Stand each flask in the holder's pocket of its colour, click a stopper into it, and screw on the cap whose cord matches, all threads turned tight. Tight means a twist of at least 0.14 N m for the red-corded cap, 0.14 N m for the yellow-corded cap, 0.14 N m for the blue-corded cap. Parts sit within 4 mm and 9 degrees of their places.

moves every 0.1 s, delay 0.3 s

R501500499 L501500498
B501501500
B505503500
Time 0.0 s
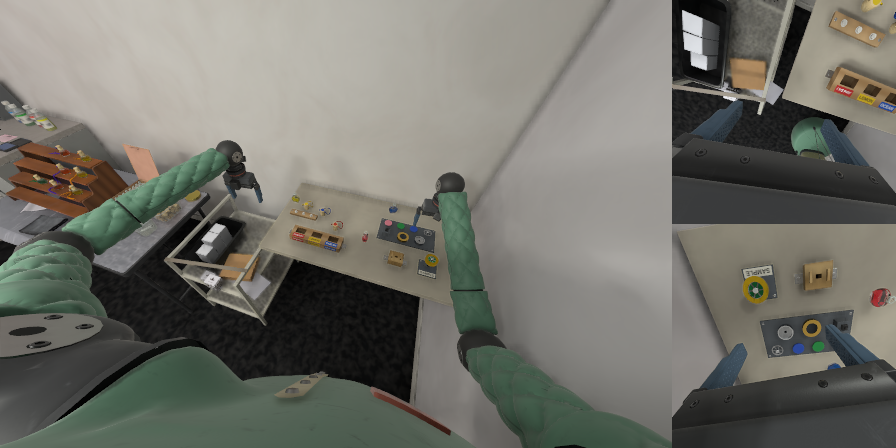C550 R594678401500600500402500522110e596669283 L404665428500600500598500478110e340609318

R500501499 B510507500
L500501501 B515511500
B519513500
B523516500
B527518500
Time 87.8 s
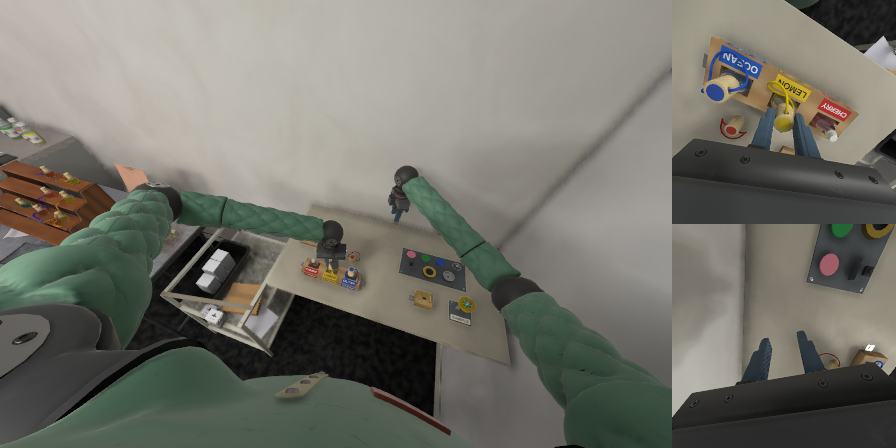C550 R564687424500600500509500400036e615641308 L494708373500600500402500519025e379605356

hold
hold
L500500499500500500500
hold
hold
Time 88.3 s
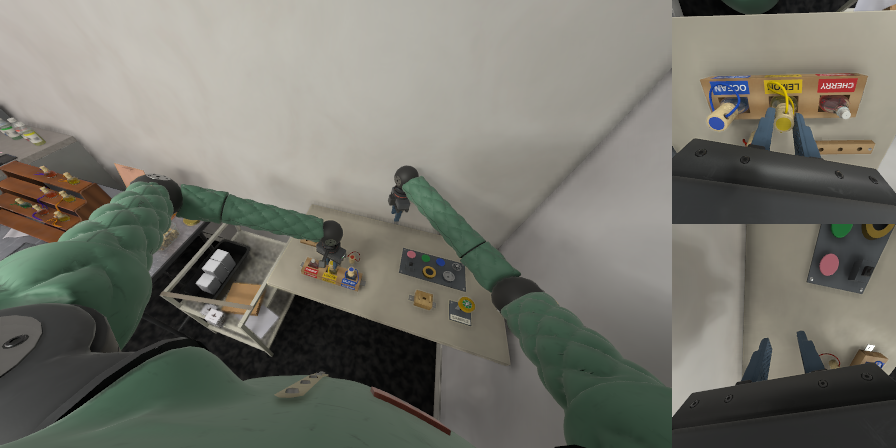C550 R564687424500600500509500400036e615641308 L493708373500600500416500554025e380600359

L501500499
L501500499501500501516
hold
L500500499500499500500
hold
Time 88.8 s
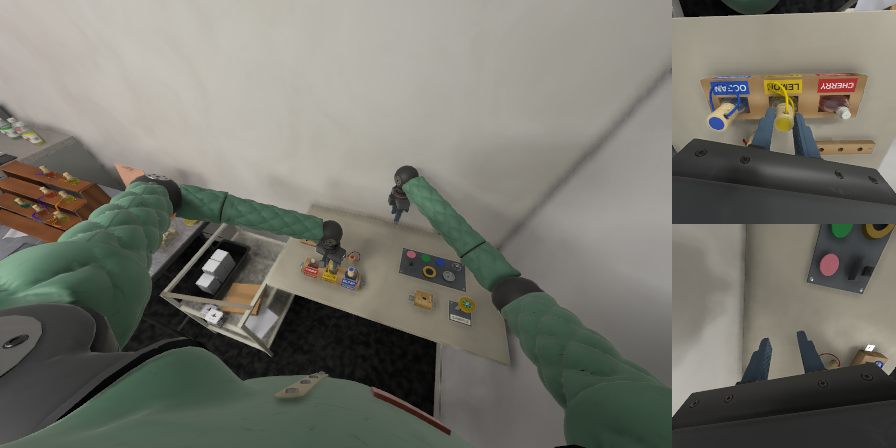C550 R564687424500600500509500400036e615641307 L493708373501600500416500555025e379600359

hold
L501497499500494500500
L501492499500485501500
L501493499500470501500
L501498499500455500500
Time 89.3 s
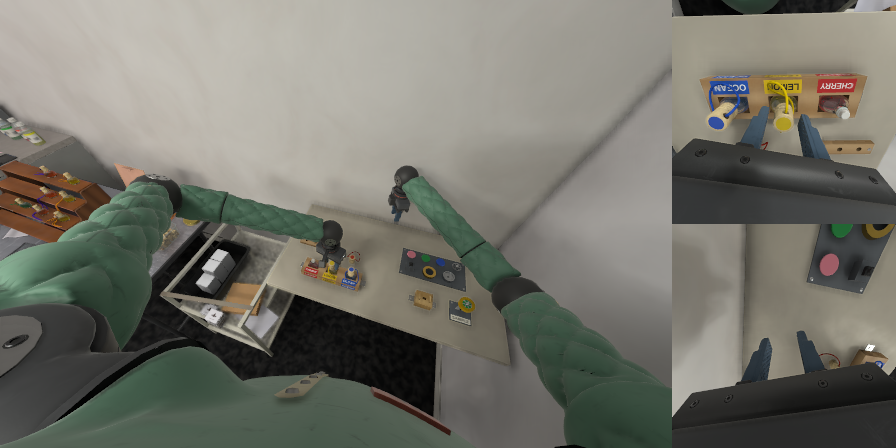C550 R564687424500600500509500400036e615641307 L493707373500600500415500553041e379600359

L500501498500448500500
L500501499500448500500e499517491
L500500499500447500500
L500500499500448500500
L501501498500448500500
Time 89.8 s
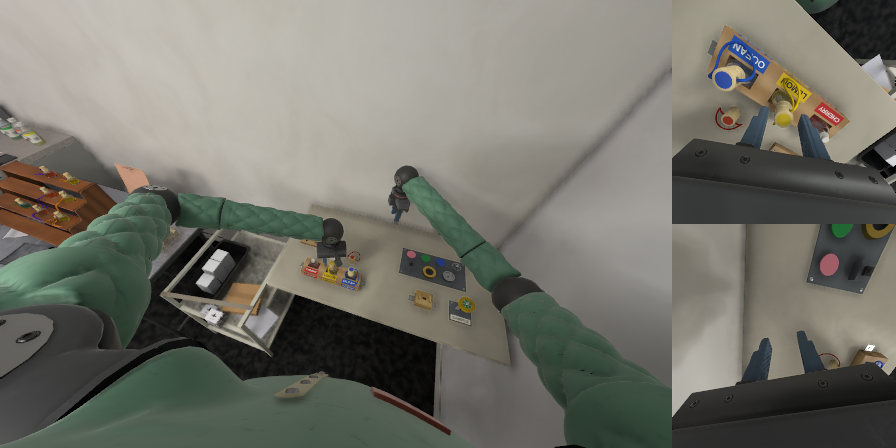C550 R564687424500600500509500400036e615641307 L494705373500600500402500482041e377606355

L501501499500448501500e502517491
L501501499500446501500
L501500499501448500500
L500501498501448500500
L500501499500448500500e503518490
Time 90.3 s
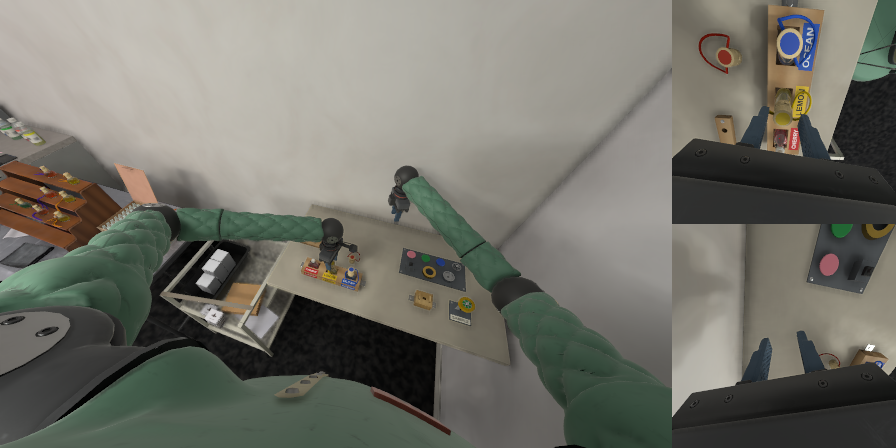C550 R564687424500600500509500400036e615641307 L494705373500600499463499407041e375616348

L501501499500446500500
L501500499500447500500
L500500499500448500500
L500501499500447500500e505519487
L501501499500447500500
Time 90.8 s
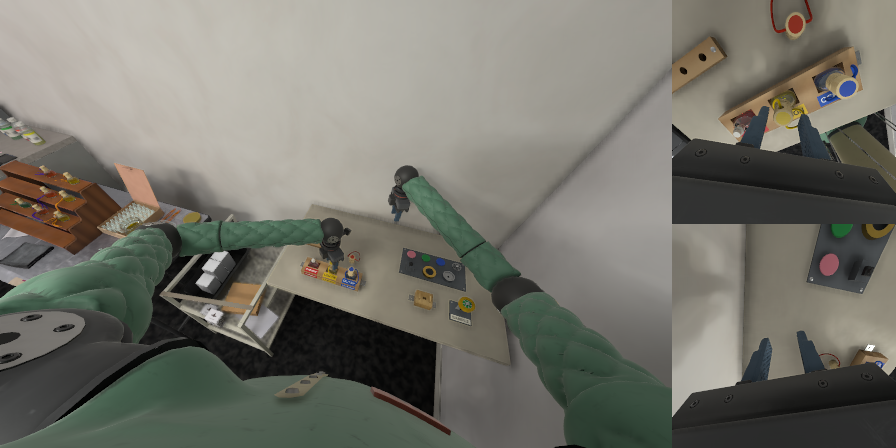C550 R564687424500600500509500400036e615641308 L494705373500600500559500419041e374626341

L501500499500447500500
L500501498500447501500
L500501498500447501500e509521484
L501501499501448500500
L501500500501448500500
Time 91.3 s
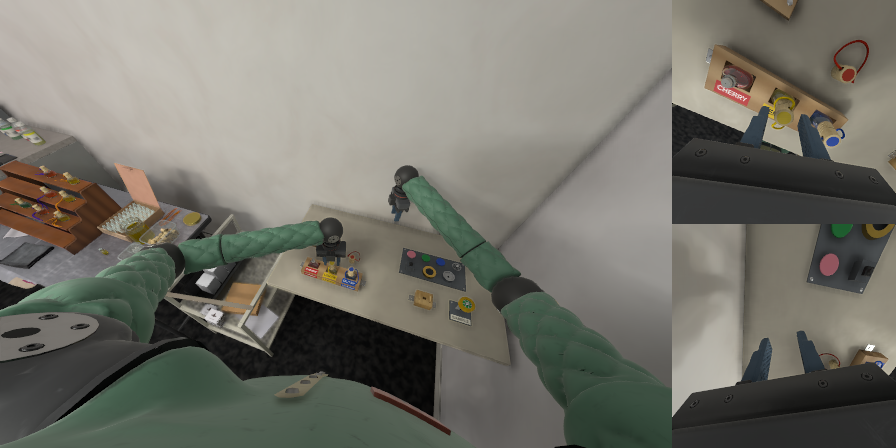C550 R564687424500600500509500400036e615641308 L494705374501600499600499507041e375637331

L500501499500456500500e511519485
L500500499500466500500
L501500499501481500500
L501501499501494501500
hold
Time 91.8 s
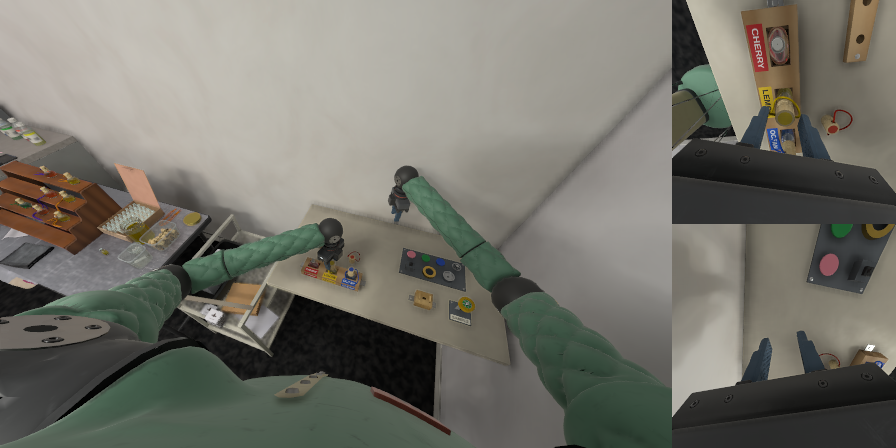C550 R564687424500600500509500400036e615641308 L494705374501600499555500583041e379650320

L500500499500500500479
hold
hold
hold
hold
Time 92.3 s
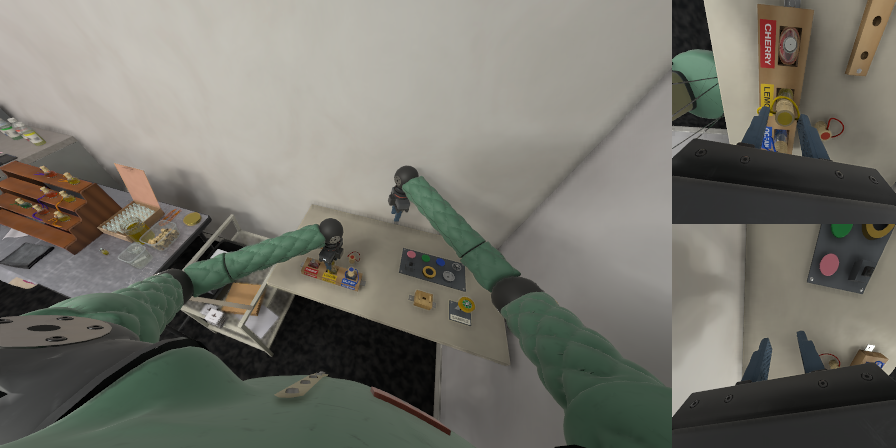C550 R564687424500600500509500400036e615641308 L494705373500600500545500589030e380652318

L501500499500500500493
L501500499500500500504
hold
hold
hold
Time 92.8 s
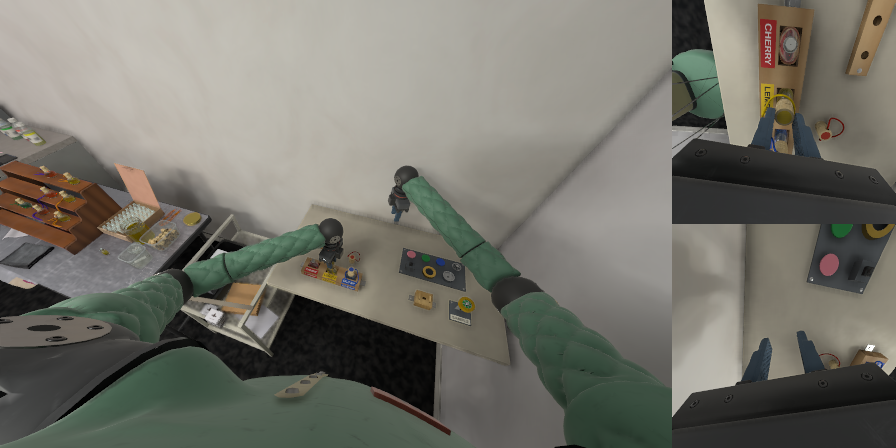C550 R564687424500600500509500400036e615641308 L494705373500600500545500589025e380652318

hold
L500501499500512500500
L500501499500525500500
L500501499500538500500e496481521
L500501499500547500500
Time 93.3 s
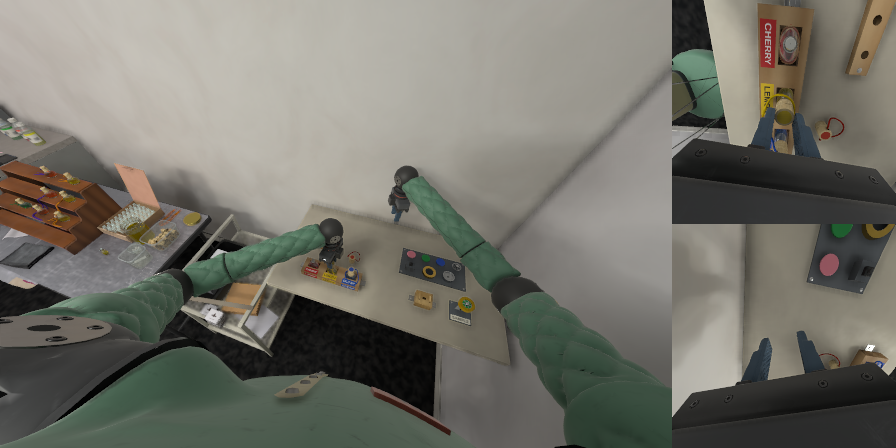C550 R564687424500600500509500400036e615641308 L494705373500600500548500588025e380652318

L500501499500550500500
L500501499500551500500
L500501499500553500500e498477523
L500501499500553500500
L500501499500551500500
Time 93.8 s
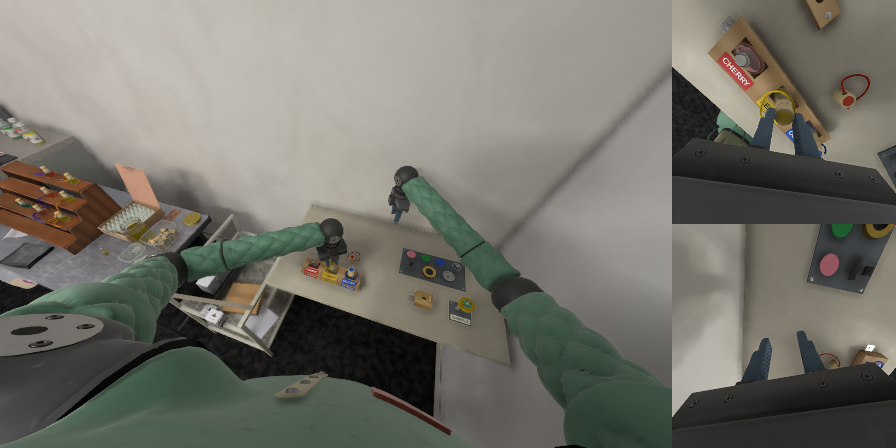C550 R564687424500600500509500400036e615641308 L494705373500600500596500527025e377642327

L500501499500550500500
L501501499500551500500e503479520
L501501499500551500500
L500500498500552500500
L500501498500551500500
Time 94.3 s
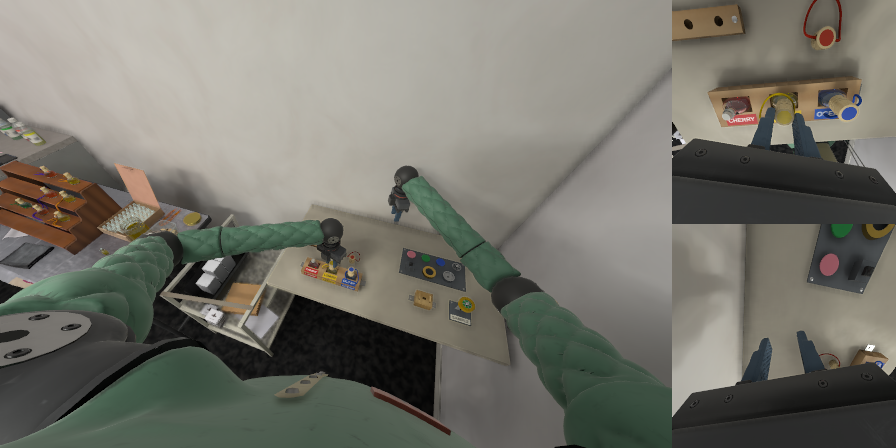C550 R564687424500600500509500400036e615641308 L494706374500600499575500433025e375631337

L501500498500551500500
L501500498500551500500e506481517
L501501498500552500500
L500501499500552500500
L500501498500551501500
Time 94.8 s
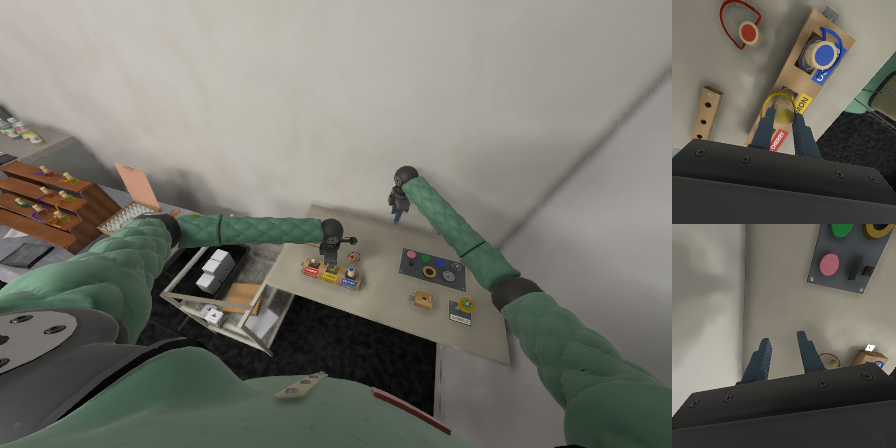C550 R564687424500600500509500400036e615641307 L494706373500600500486500401026e375621345

L500501498500552501500e509482516
L500501498500549501500
L500501499500544500500
L500501499500537500500
L500501499500532501500
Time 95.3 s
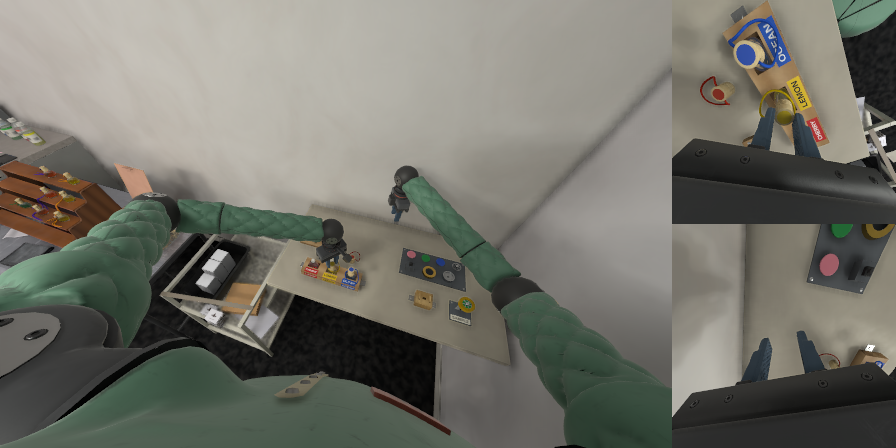C550 R564687424500600500509500400036e615641307 L494705373500600500410500457025e376610352

L500501499500526501500
L500501499500522500500
L500501499500519500500e506492507
L500501499500516500500
L500501499500511500500
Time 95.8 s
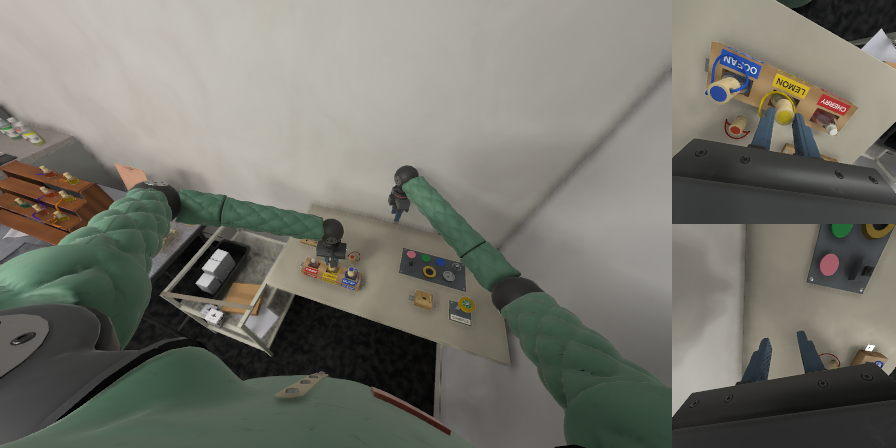C550 R564687424500600500509500400036e615641307 L494706373500600500402500518025e378604357

L500501499500508500500
L500501498500507500500
L500500499500498500500
L500500499
hold
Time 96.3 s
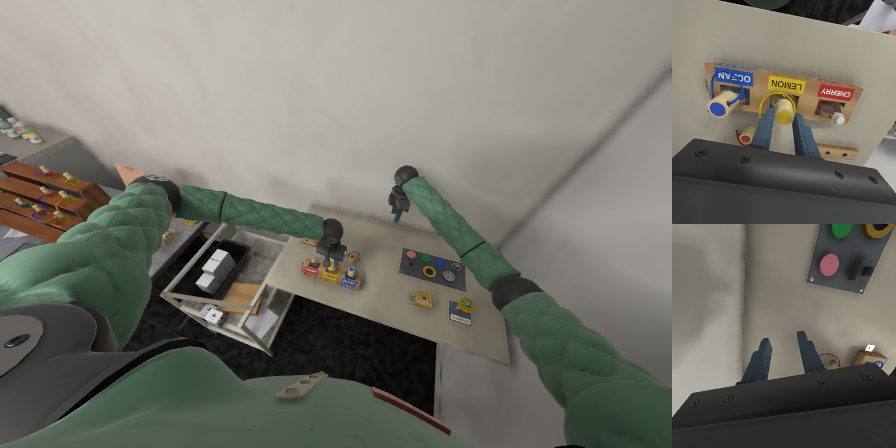C550 R564687424500600500509500400036e615641307 L494706373500600500408500540026e379601358

hold
hold
L501500499500492500500
L501500499500486500518
L500500499501490500500
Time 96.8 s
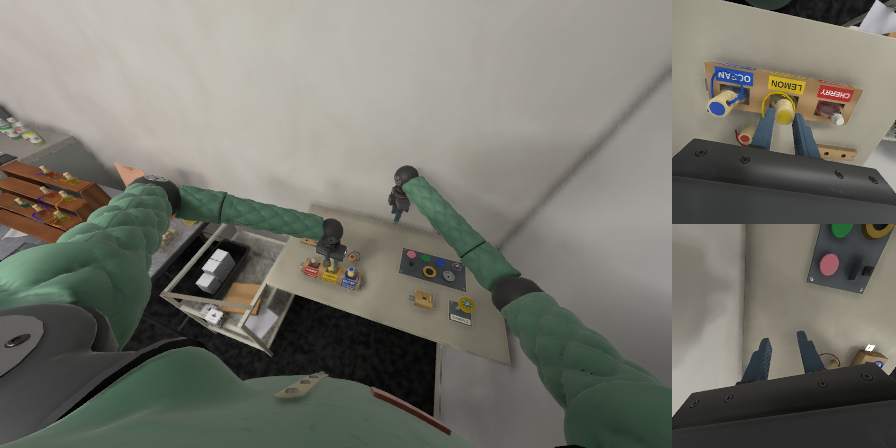C550 R564687424500600500509500400036e615641307 L494706373500600500407500537025e379601358

hold
L500501499500500500500
hold
hold
hold
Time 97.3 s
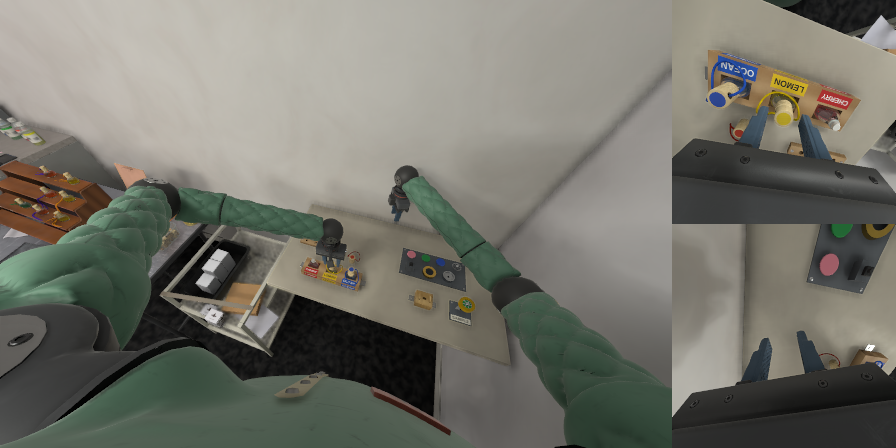C550 R564687424500600500509500400036e615641307 L494705374500600501403500524043e378602357

L501492498
L502484499500499500500
L507482503500495500500
L514486508500488500506
L521492513500477501500
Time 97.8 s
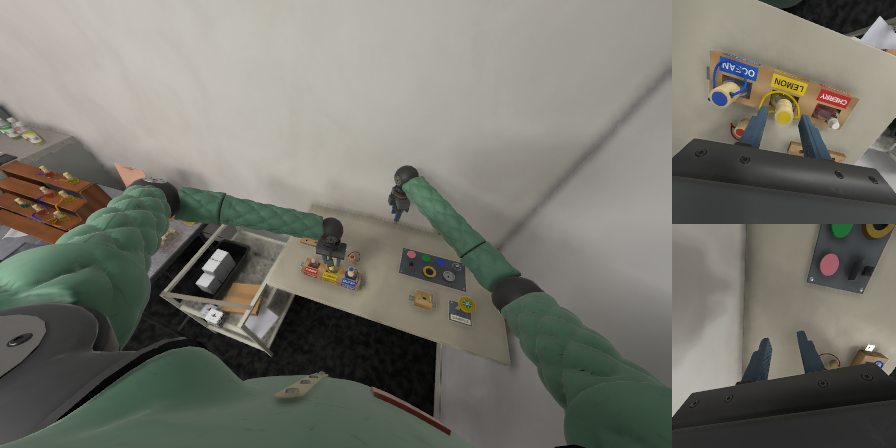C550 R564687424500600500509500400036e615641307 L494703373500600500403500524043e378602357

L525498516500467501500
L528503517500461500500e529516507
L528506518500459500500
L527510517501459500500
L524516515501460500500
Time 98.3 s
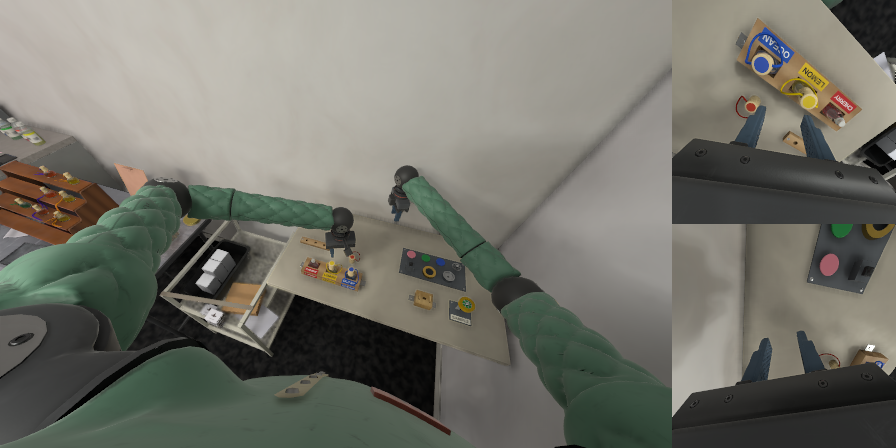C550 R564687424500600500509500400036e615641307 L503698380499600500401499484049e384604360

L518520510500464500500
L511521506500470500500
L505517503501481500500
L502512500501491500500
L500507499
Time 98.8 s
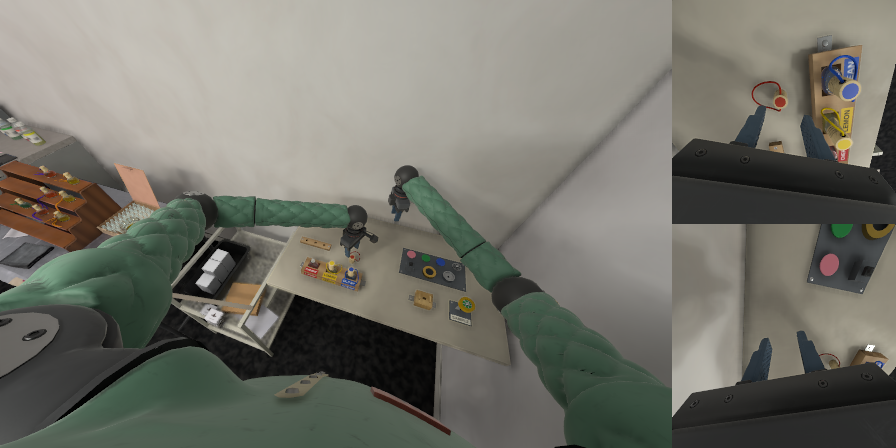C550 R564687423500600500509500400036e615641307 L515706389499600499438499421049e397616360

hold
L500501499500500500500
hold
hold
hold
L499504499
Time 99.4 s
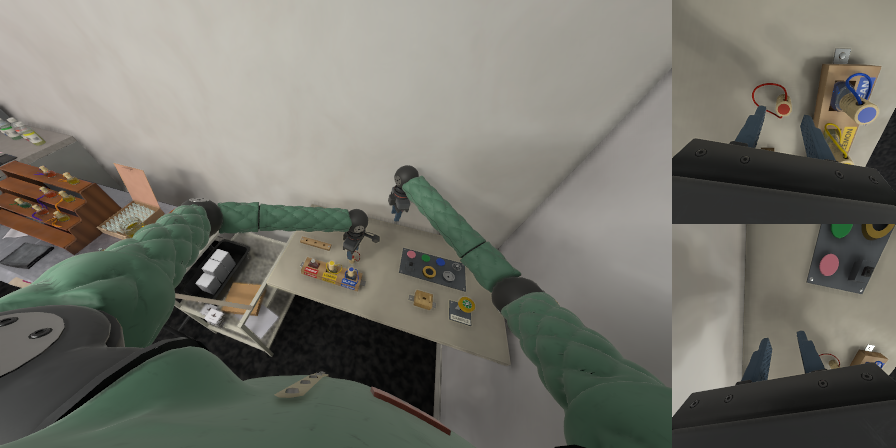C550 R564687424500600500509500400036e615641307 L516711389499600499449499414049e400620358

L499509499
L500514499e507504500
L500517500e508504500
L500517499
L500515498
L500511498
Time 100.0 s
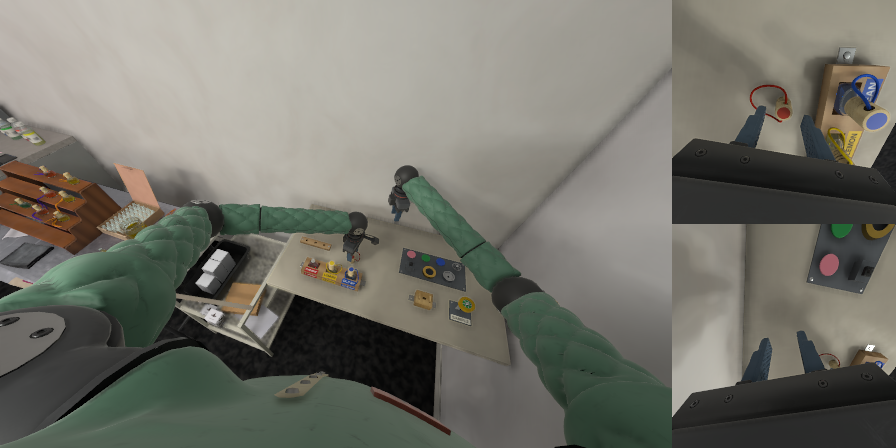C550 R564687424500600500509500400036e615641307 L516715390500600500449499414049e400621357

L500506499501500499500
hold
L500501499
hold
L500500499500500500460
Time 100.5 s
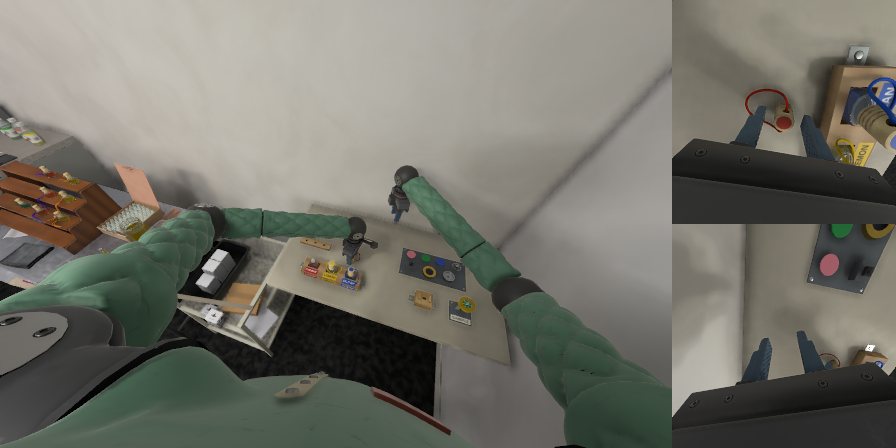C550 R564687424500600500509500400036e615641307 L516721389500600500449500414049e402624356

L500500499500500500460
L500500499500500500460
L500500499500500500463
hold
hold
hold
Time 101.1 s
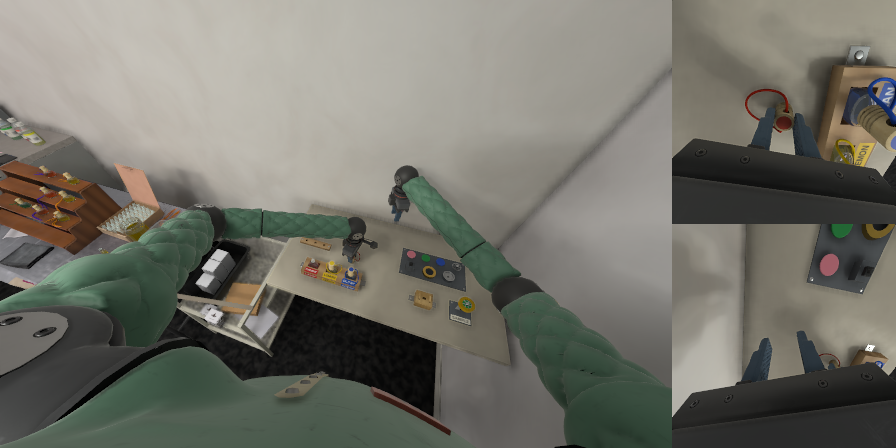C550 R564687424500600500509500400036e615641307 L516721389500600500449500414025e401624356

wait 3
L500493499
L500485499500498500500
L499477499500488501500
L497471498500477501500
L495473499500469500500
L494478499500463500500e493502496
L492480499500461500500e494503496
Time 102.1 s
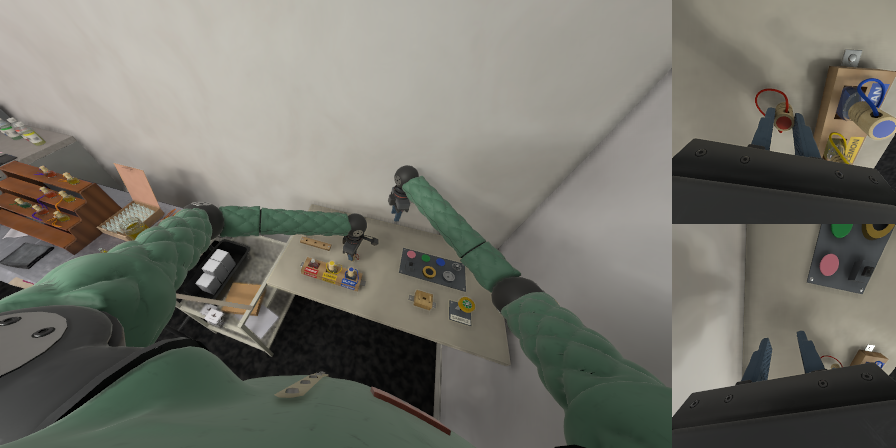C550 R564687424500600500509500400036e615641307 L516715389500600500456500410025e400622356

L490480500500461500500e492504494
L488483500500461500500e491506492
L487484499500461500500e491506491
L484487499500461500500e490506491
L482489499500461500500
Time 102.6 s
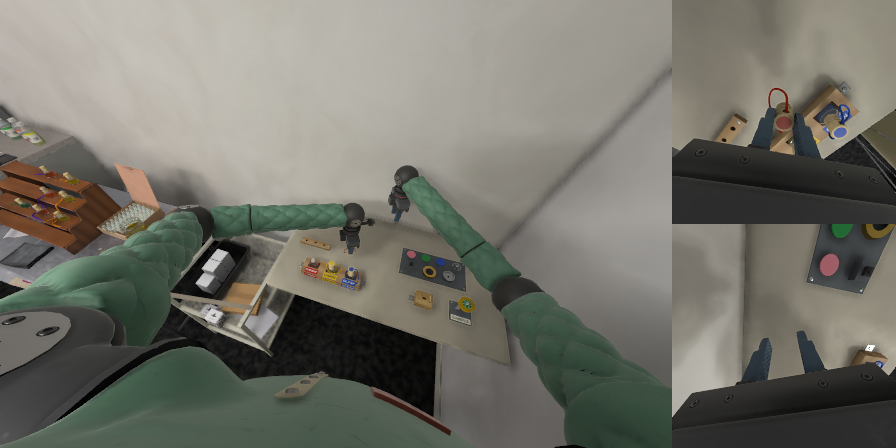C550 R564687424500600500509500400036e615641307 L512701390500600500523500403025e393623353

L481491499500462500500
L480493499500461500500
L479495500500460500500
L479497499500461500500e489506488
L479498499500461500500
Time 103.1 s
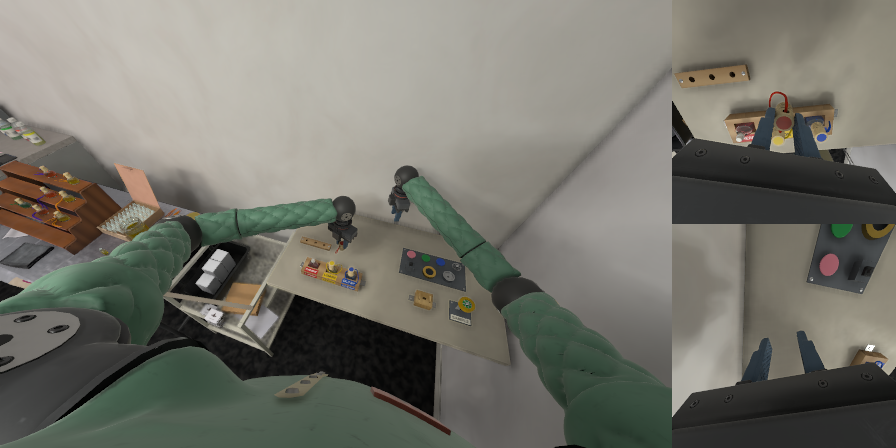C550 R564687424500600500509500400036e615641307 L503694390500600500583500444025e385627346

L479499500500462500500
L478501499500461500500
L478501499500461500500
L480502499500462500500e492508487
L479504500500461501500e493508487
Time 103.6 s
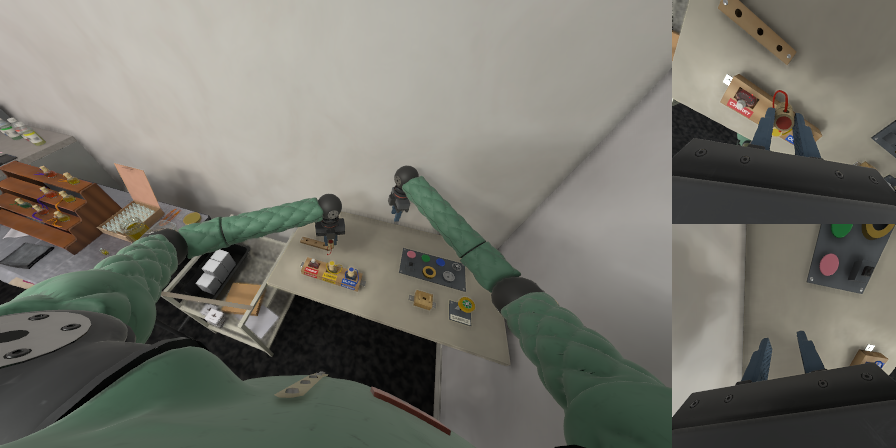C550 R564687424500600500509500400036e615641307 L491692390500600500599500517025e376631337

L480507500500461501500e495510486
L482511499500462500500e497512485
L486514499500467500500
L490514499500475500500
L496512499500485500500
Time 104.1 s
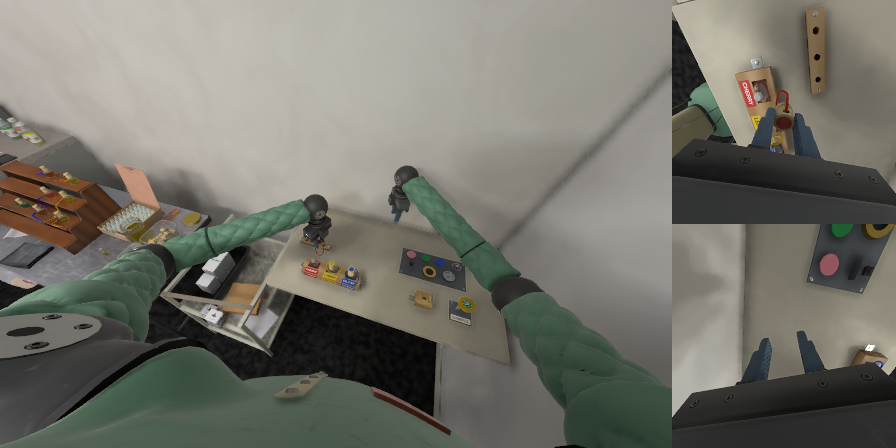C550 R564687424500600500509500400036e615641308 L479694390500600500561500579025e369636327

L499509499501493500500
L500505499501497501500
hold
L501501499500500500500
hold
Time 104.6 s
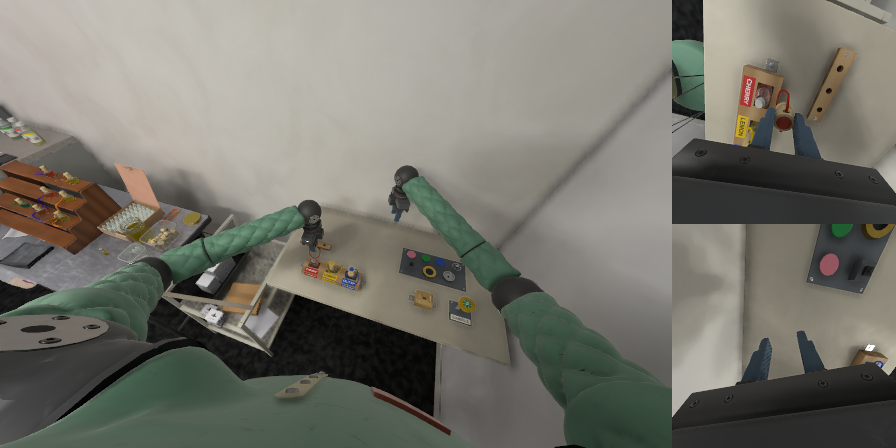C550 R564687424500600500509500400036e616641308 L475700391501600500524500597025e368641321

hold
hold
hold
hold
L501499498
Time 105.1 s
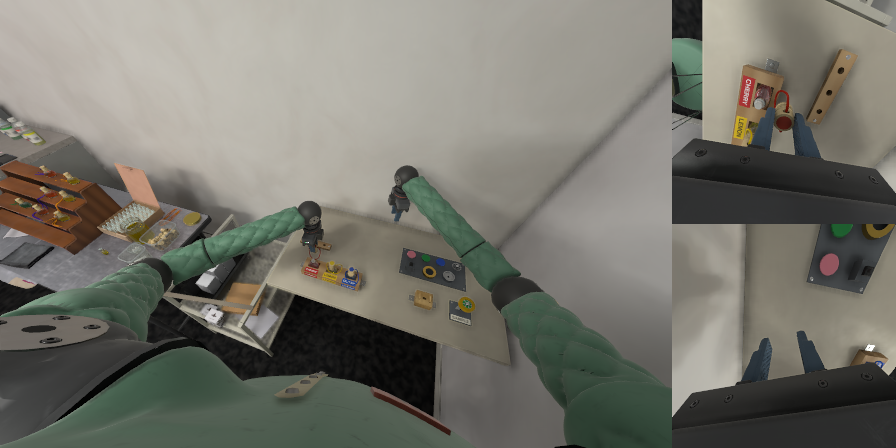C550 R564687424500600500509500400036e615641308 L474701391500600500523500597025e369642321

hold
L501500499
hold
hold
hold
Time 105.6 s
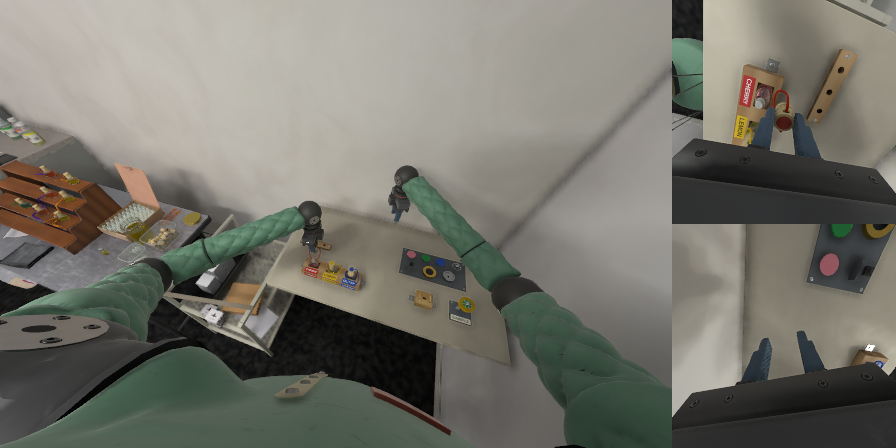C550 R564687424500600500509500400036e615641308 L475701390500600500523500597025e369642321

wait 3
L500500492
L499500486
L498500482
L498500481
L499501483
